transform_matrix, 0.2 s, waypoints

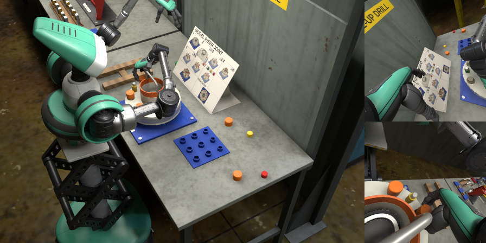R 385 175 976, 2 1 -100, -64 77 0, 32, tips 15 24 124, 23 71 125, 6 72 125, -10 43 56, -22 42 51. L 577 250 1209, 0 1 -100, -65 76 1, 96, tips 15 12 123, 23 -106 124, 7 -106 125, -10 -40 66, -22 -39 60. Base. Camera -206 -1309 2220, 35 63 -70, 87 -49 -1
right matrix: -0.765 -0.644 0.016 0.385 -0.644 0.765 0.007 0.175 -0.016 -0.005 -1.000 0.976; gripper: 0.032; thumb: 0.015 0.024 0.124; index: 0.023 0.071 0.125; middle: 0.006 0.072 0.125; ring: -0.010 0.043 0.056; little: -0.022 0.042 0.051
left matrix: -0.763 -0.647 -0.004 0.577 -0.647 0.763 0.006 0.250 -0.001 0.008 -1.000 1.209; gripper: 0.096; thumb: 0.015 0.012 0.123; index: 0.023 -0.106 0.124; middle: 0.007 -0.106 0.125; ring: -0.010 -0.040 0.066; little: -0.022 -0.039 0.060
base: 0.000 0.000 0.000

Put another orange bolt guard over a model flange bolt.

right matrix: -0.765 -0.644 0.015 0.385 -0.644 0.765 0.006 0.174 -0.016 -0.005 -1.000 0.971; gripper: 0.017; thumb: 0.015 0.037 0.121; index: 0.023 0.066 0.124; middle: 0.006 0.065 0.123; little: -0.021 0.042 0.051
left thumb: 0.016 0.012 0.123; middle: 0.007 -0.107 0.125; little: -0.021 -0.039 0.060
